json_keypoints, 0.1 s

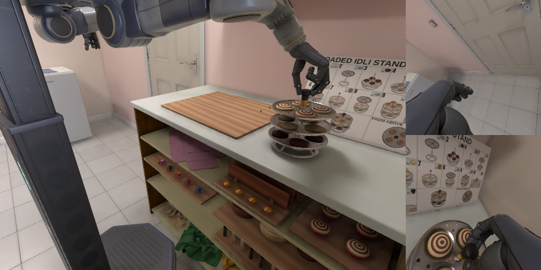R 435 -543 1074, 1 0 -100, 45 -89 1, 20, tips 12 30 124, 25 65 125, 5 65 124, -11 43 56, -22 42 51. L 335 505 1167, 0 0 -100, -79 -61 0, 96, tips 15 12 123, 21 -106 124, 4 -106 125, -13 -107 122, -28 -104 102. Base. Camera -237 -687 1230, 70 56 -44, 62 -78 -1
{"right": {"points": [434.0, -542.9, 1193.8, 425.6, -525.7, 1073.7, 443.7, -561.0, 1073.9], "thumb": [12.1, 30.3, 123.5], "index": [24.6, 64.6, 124.6], "middle": [5.3, 65.2, 124.5], "ring": [-10.5, 42.8, 56.0], "little": [-22.0, 41.7, 50.8]}, "left": {"points": [334.3, 504.8, 1286.8, 288.9, 469.3, 1166.7, 380.5, 540.5, 1166.9], "thumb": [15.1, 12.0, 123.1], "index": [21.1, -105.7, 124.2], "middle": [4.0, -106.2, 125.3], "ring": [-12.5, -106.9, 121.5], "little": [-28.1, -104.4, 102.2]}, "base": [0.0, 0.0, 0.000]}

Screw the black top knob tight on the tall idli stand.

{"right": {"points": [434.3, -543.6, 1187.4, 429.3, -531.9, 1067.4, 439.1, -554.5, 1067.4], "thumb": [28.9, 63.2, 108.6], "index": [21.2, 48.7, 118.7], "middle": [5.4, 50.2, 118.2], "ring": [-10.8, 43.1, 55.9], "little": [-21.5, 41.5, 50.9]}, "left": {"points": [335.2, 504.2, 1286.8, 289.6, 468.7, 1166.7, 381.2, 539.9, 1166.9]}, "base": [0.1, 0.0, 0.000]}
